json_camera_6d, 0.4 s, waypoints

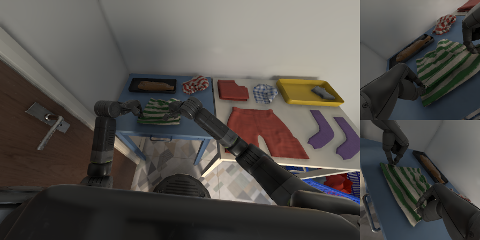R -37 -19 680, -9 53 84, -48 -77 43, 0, tips 11 43 122, 18 50 123, 6 45 63, -10 43 56, -22 41 51. L -225 -33 690, 15 51 85, -17 86 -49, 0, tips 15 -38 125, 17 -51 126, 6 -45 63, -10 -43 56, -22 -42 51. Base. Head 5 55. Camera 1374, 0 -54 -84
{"right": {"position": [-0.037, -0.019, 0.680], "rotation": [-0.872, 0.366, -0.325, -0.480, -0.766, 0.427], "gripper": 0.000, "thumb": [0.011, 0.043, 0.122], "index": [0.018, 0.050, 0.123], "middle": [0.006, 0.045, 0.063], "ring": [-0.010, 0.043, 0.056], "little": [-0.022, 0.041, 0.051]}, "left": {"position": [-0.225, -0.033, 0.690], "rotation": [0.975, 0.067, -0.212, -0.165, 0.858, -0.486], "gripper": 0.000, "thumb": [0.015, -0.038, 0.125], "index": [0.017, -0.051, 0.126], "middle": [0.006, -0.045, 0.063], "ring": [-0.010, -0.043, 0.056], "little": [-0.022, -0.042, 0.051]}, "base": [0.000, 0.000, 0.000], "head": [0.087, 0.958]}

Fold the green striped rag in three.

{"right": {"position": [-0.039, -0.027, 0.654], "rotation": [-0.880, 0.350, -0.321, -0.465, -0.770, 0.437], "gripper": 0.000, "thumb": [0.016, 0.053, 0.118], "index": [0.019, 0.041, 0.119], "middle": [0.006, 0.045, 0.063], "ring": [-0.010, 0.043, 0.056], "little": [-0.022, 0.042, 0.051]}, "left": {"position": [-0.228, -0.041, 0.664], "rotation": [0.975, 0.067, -0.212, -0.165, 0.858, -0.487], "gripper": 0.000, "thumb": [0.020, -0.077, 0.104], "index": [0.025, -0.015, 0.103], "middle": [0.006, -0.045, 0.063], "ring": [-0.011, -0.042, 0.056], "little": [-0.021, -0.040, 0.052]}, "base": [-0.001, 0.000, 0.000], "head": [0.087, 0.957]}
